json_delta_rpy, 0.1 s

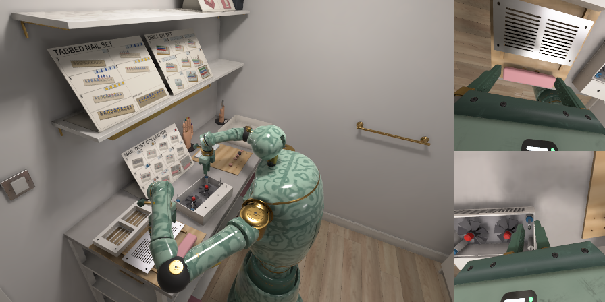R 502 -158 104, 0 0 -100, 3 -100 0, 22. L 434 324 154, 0 1 -100, -1 -100 -1, 110. Base. Camera -11 819 971, 31 -78 -55, -91 -42 7

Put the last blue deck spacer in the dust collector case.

{"right": {"position": {"x": 0.4, "y": 0.1, "z": 7.6}}}
